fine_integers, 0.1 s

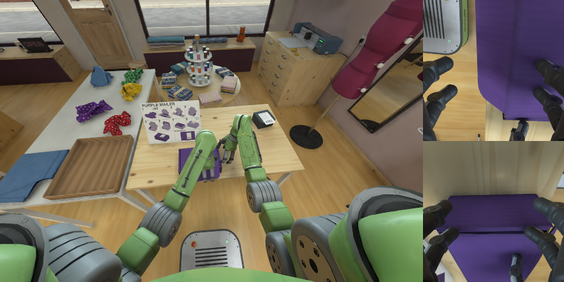R 536 -104 84, -2 29 -96, -100 -6 0, 90, tips 18 -53 147, 18 52 147, -18 46 146, -18 -52 147. L 435 -7 93, -2 0 -100, 100 7 -2, 90, tips 18 54 147, 18 -53 146, -18 -52 146, -18 58 146. Base. Camera 104 -6 779, 61 -4 -79, -7 -100 0
53575,-10411,8398,-21302,20036,3102,8968,1836,-5319,14673,1842,5249,14704,-1842,4596,14618,-1842,-5177,14655,43478,-740,9335,-21362,-22885,194,9035,1842,5375,14661,1842,-5260,14633,-1842,-5239,14635,-1842,5787,14594,0,0,0

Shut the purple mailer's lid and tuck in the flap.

53096,-10362,6890,-21414,20162,2942,8978,1836,-5264,14669,1842,5282,14701,-1842,7196,14418,-1842,-5825,14654,43159,-667,8419,-21198,-22612,598,8918,1842,5176,14761,1842,-5460,14633,-1842,-5539,14635,-1842,3987,14794,-10,9,-2
